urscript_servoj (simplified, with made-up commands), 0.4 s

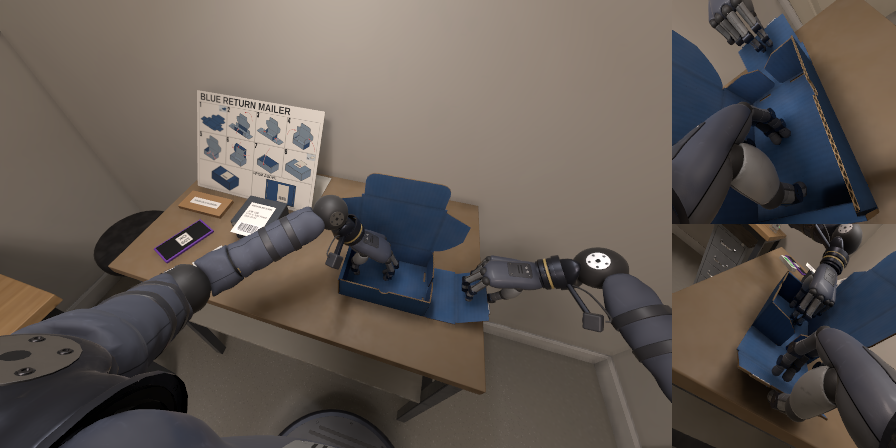R joints 33 45 -38 85 103 -74 -76, 488 -199 40, -1 25 -97, -2 97 25, 16, tips 15 29 124, 23 59 126, 6 60 125, -10 40 66, -22 39 60. L joints 37 26 -48 93 65 -69 -37, 493 41 17, 1 0 -100, -19 98 -1, 57, tips 16 -9 124, 24 -82 125, 6 -80 125, -10 -41 64, -22 -39 58. Torso joints 725. Base. Head 17 49. Camera 120 23 614, 63 20 -75, 30 -96 0
right: servoj([0.5782, 0.7846, -0.6705, 1.4808, 1.7962, -1.2958, -1.3250])
right: rq_move(212)
right: set_thumb([0.015, 0.029, 0.124])
right: set_index([0.023, 0.059, 0.126])
right: set_middle([0.006, 0.060, 0.125])
right: set_ring([-0.010, 0.040, 0.066])
right: set_little([-0.022, 0.039, 0.060])
left: servoj([0.6388, 0.4509, -0.8422, 1.6275, 1.1291, -1.2064, -0.6391])
left: rq_move(103)
left: set_thumb([0.016, -0.009, 0.124])
left: set_index([0.024, -0.082, 0.125])
left: set_middle([0.006, -0.080, 0.125])
left: set_ring([-0.010, -0.041, 0.064])
left: set_little([-0.022, -0.039, 0.058])
set_torso([0.725])
set_base([0.000, 0.000, 0.0000])
set_head([0.3009, 0.8517])

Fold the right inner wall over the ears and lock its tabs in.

right: servoj([0.7017, 0.7509, -0.7929, 1.6070, 1.5669, -1.3154, -1.0527])
right: rq_move(232)
right: set_thumb([0.015, 0.028, 0.124])
right: set_index([0.023, 0.051, 0.126])
right: set_middle([0.006, 0.052, 0.125])
right: set_little([-0.021, 0.039, 0.059])
left: servoj([0.6213, 0.4476, -0.8498, 1.5941, 1.1276, -1.1857, -0.6686])
left: rq_move(110)
left: set_thumb([0.016, -0.012, 0.124])
left: set_index([0.024, -0.082, 0.126])
left: set_middle([0.006, -0.081, 0.126])
left: set_little([-0.021, -0.039, 0.058])
set_torso([0.724])
set_base([0.000, 0.000, -0.0002])
